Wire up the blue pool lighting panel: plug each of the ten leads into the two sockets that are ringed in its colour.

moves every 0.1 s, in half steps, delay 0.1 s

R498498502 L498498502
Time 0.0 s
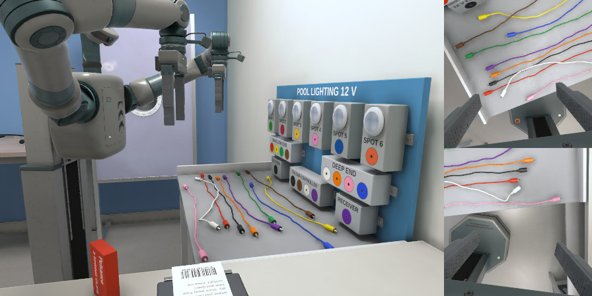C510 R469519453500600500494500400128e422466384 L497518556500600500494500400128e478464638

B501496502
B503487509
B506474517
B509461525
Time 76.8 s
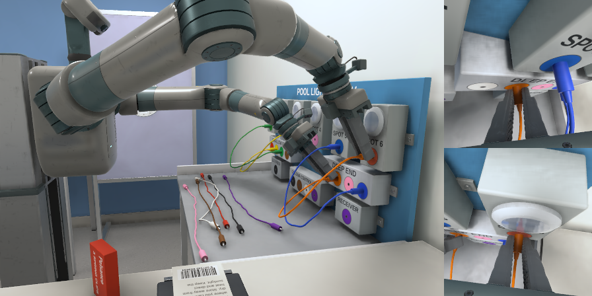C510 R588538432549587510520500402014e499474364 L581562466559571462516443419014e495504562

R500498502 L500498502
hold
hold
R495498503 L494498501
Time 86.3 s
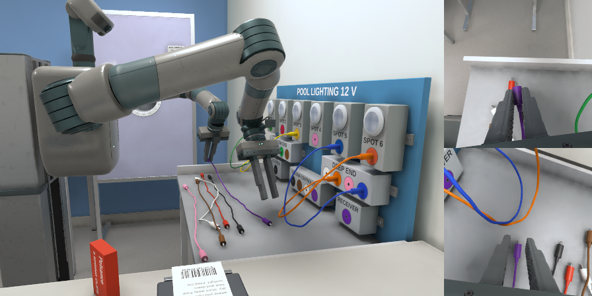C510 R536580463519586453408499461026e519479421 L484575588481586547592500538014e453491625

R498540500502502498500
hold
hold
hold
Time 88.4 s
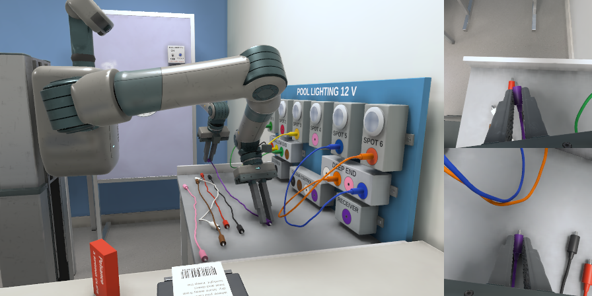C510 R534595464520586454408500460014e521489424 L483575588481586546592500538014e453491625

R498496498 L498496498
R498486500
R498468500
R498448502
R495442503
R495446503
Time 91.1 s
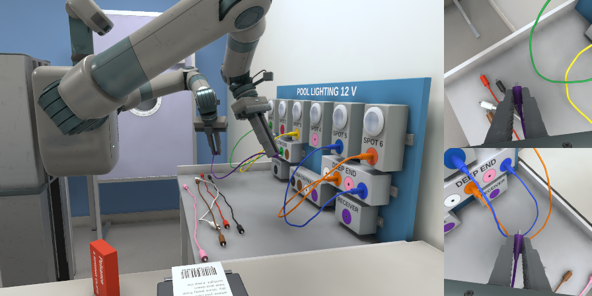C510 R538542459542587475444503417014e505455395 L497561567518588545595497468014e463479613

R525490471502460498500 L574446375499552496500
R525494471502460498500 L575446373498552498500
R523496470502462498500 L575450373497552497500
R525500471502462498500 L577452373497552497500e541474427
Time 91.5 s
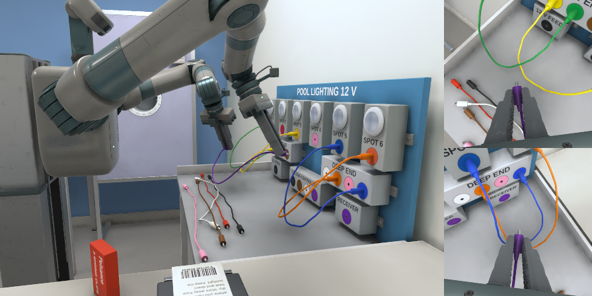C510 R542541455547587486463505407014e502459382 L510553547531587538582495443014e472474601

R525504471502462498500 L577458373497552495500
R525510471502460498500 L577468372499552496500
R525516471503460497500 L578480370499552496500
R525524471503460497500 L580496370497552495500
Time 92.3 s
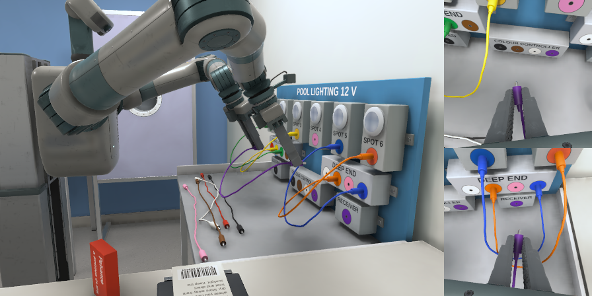C510 R551547445549587509505507400014e494472358 L535548506548587513539493408014e485475577

R539572492502474498500e504552480 L572568426498534498500
R548592504e525554506 L571590454498522498500
R556606514e541556527 L570606478498512498500
R561614521500496498500e550558542 L570618497
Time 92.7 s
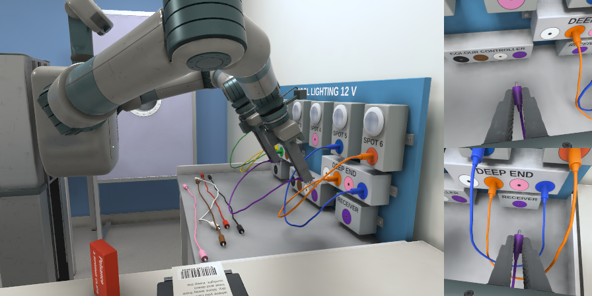C510 R558559444548586517519509402014e496480358 L547559494550587504522492403014e490486571

R560616523e552558550 L567620504
R556606523 L562612507
R549592519 L552598505
R535568516 L538574506
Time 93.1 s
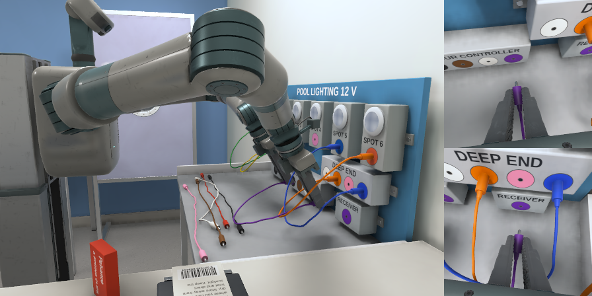C510 R568578447547586517520509402014e503489365 L558577493550586503520492402014e493498567

R522546511 L523548505
R511524506 L513524505
hold
hold
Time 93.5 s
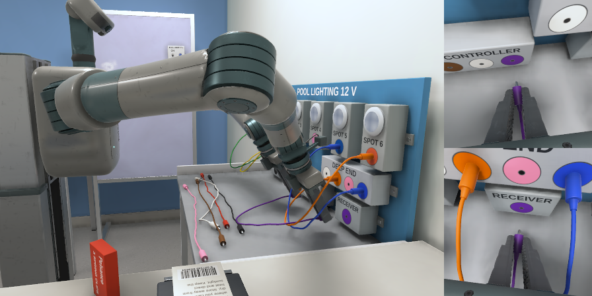C510 R572586449548586518520509402014e506493367 L563585494551586503520491402014e494503566

R500498502
hold
hold
hold
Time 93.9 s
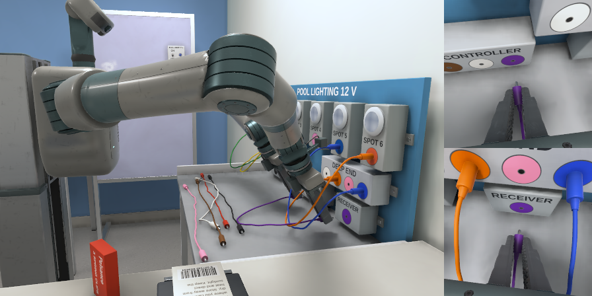C510 R572586449548586518520509402014e506493367 L563586494551586503520491402014e494503566

hold
R497496503 L495498503
hold
R497494505
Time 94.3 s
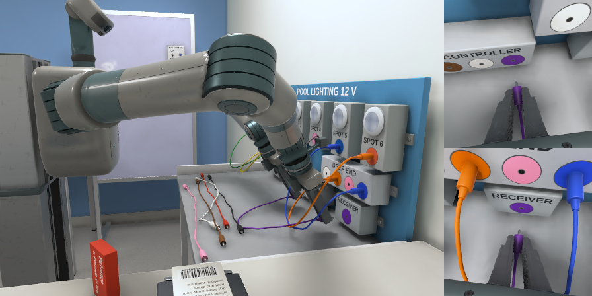C510 R572586449548586518520509402014e506493367 L563586494551586503520491402014e494503566

L497498503
hold
hold
hold
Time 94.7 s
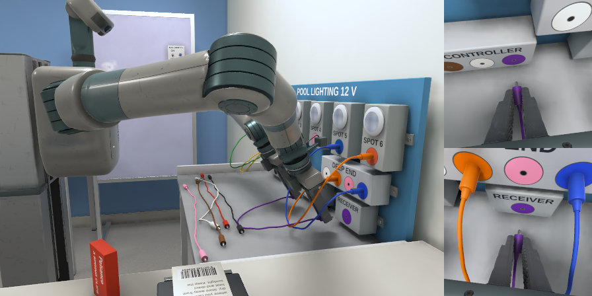C510 R572586450548586518520509402014e506493368 L563586494551586503520491402014e494503566

R510498502 L509496504
R523498505 L523496507
R539498509 L541496509
R550498513 L551498511
R548498513 L549498511500500498500
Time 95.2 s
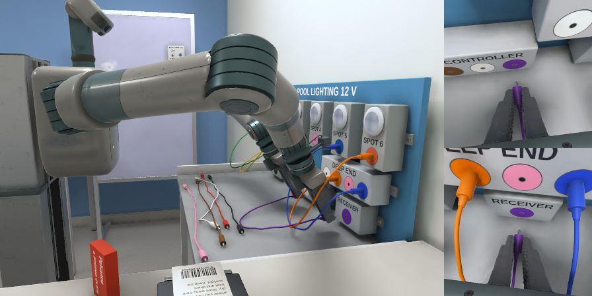C510 R576586450548586517520509402014e508493370 L567585495550586503520491402014e494504565

R541498511500500498500 L541498511
R533498507501500496500 L535498510501500494500
R529498506502500492500 L531498509502500492500
R533498507503502488500 L533500509503500488500
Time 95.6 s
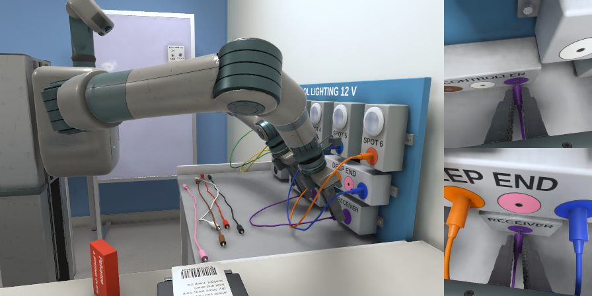C510 R583586452548586518520509402014e509494373 L574586496551586503520492402014e494505563

R539500509503502484500 L541500511501500484500
R541498509503502488500e510506519 L541500511501500488500
R535498508501500494500e510502519 L535498508499500494500
R533496507500500498500e510494521 L535496508498500498500
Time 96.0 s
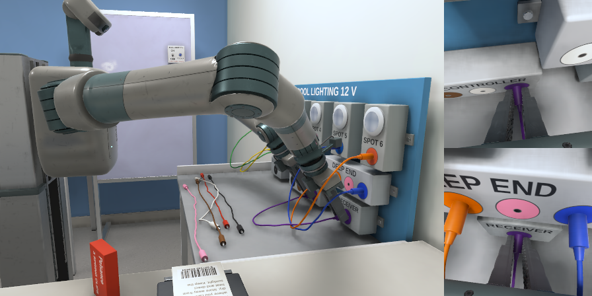C510 R584586452551584518520509402014e510494375 L575586497554584504520492402014e494506562

R533496507498500500500 L533496507498500500500
hold
hold
hold
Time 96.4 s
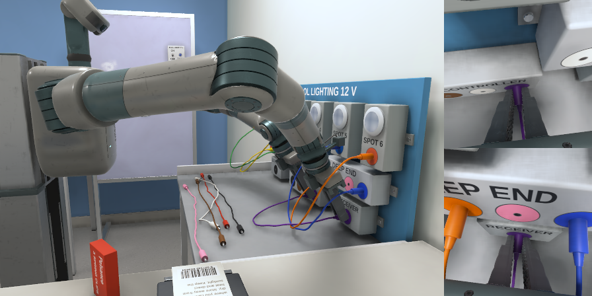C510 R585586452547586517520508402014e511493377 L575586497550586503520492402014e495506561

hold
hold
R525498506503500495500 L525498507499500494500
R517498506 L517498506
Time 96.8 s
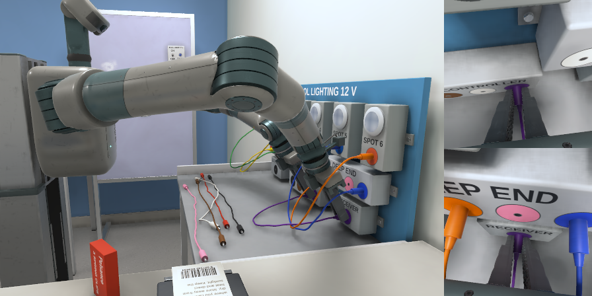C510 R585586452547586517520508402014e511493377 L575586497550586503520492402014e495506562

R507498504503500497500 L507498504499500496500
R502498502500500498512 L502498502498500498512
R500498502 L500498502
hold
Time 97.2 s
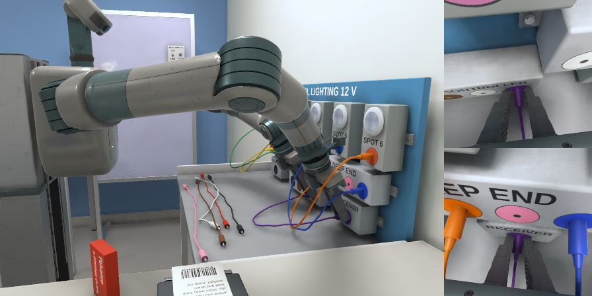C510 R585585452547586517520509402026e511492376 L576585497551586503520491402027e495505563

hold
R496498501500500498500 L496498501
R492492500 L494492501
R484478497 L489486502
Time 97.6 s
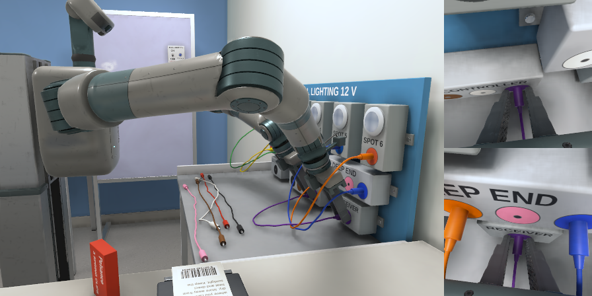C510 R585586452548586517520509402026e510493375 L576586497551586503520491402026e495505563

R469454491 L482478500
R454430486 L476474499
R438406482 L474472498
R427392478e457442452 L472472498
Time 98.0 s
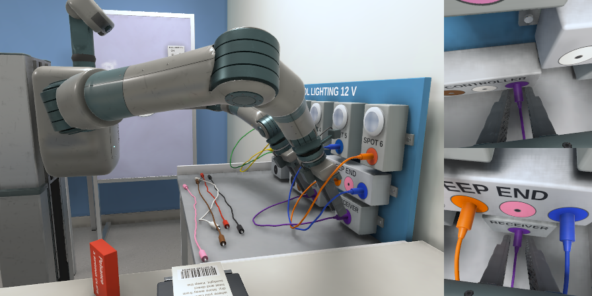C510 R579577450548586518520509402026e506488369 L573582497551586502519491402026e494502565

R421386477500502500500 L471470502500498500500
R421392479500504502500 L467464503500494500500
R425412479500512502500 L460448514500486500500
R430436483498522502500 L452430524502478500500
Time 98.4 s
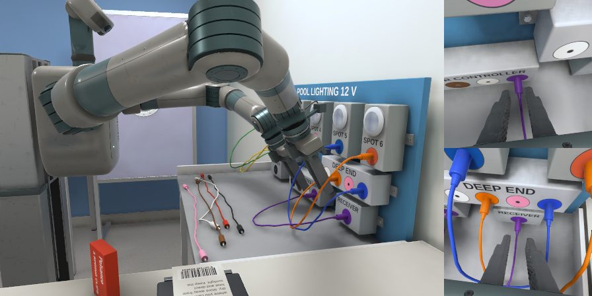C510 R567560446549586517518509402026e498479361 L568577497551586504522491403026e493498567

R437466486498532502500 L442408539502470502500
R443488490498540502500 L432396549502462502500e484424519
R441504491497544503500 L421394561502456502500e478418524
R438512493497546503500 L409398568501454504500
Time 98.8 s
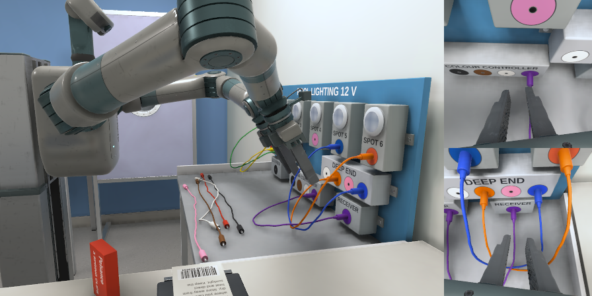C510 R558557444550586506498508400026e498476362 L558562503549586514540492409026e491487570

R432516491497548503500e524484542 L401408577501452504500
R428518491498548502500 L394416581501452504500
R424518490496548501500 L389426586503452505500
R423518487496548501500 L387436588503452505500
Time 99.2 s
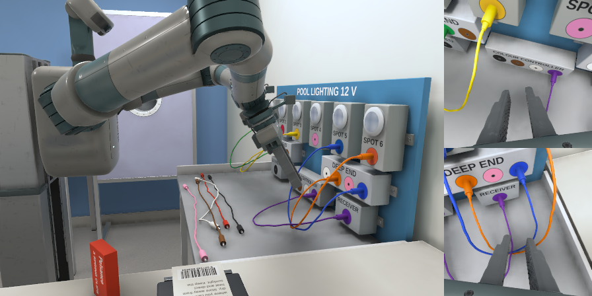C510 R547559442549587492472507404026e501473368 L543549515543587526562493422026e486476577

R423520487498548502500 L385460587503452505500
R423522487498548502500 L385488587503450505500
R424526490497548503500e531500556 L387522588503450503500
R424528490497550503500 L387548588503450505500e482510545
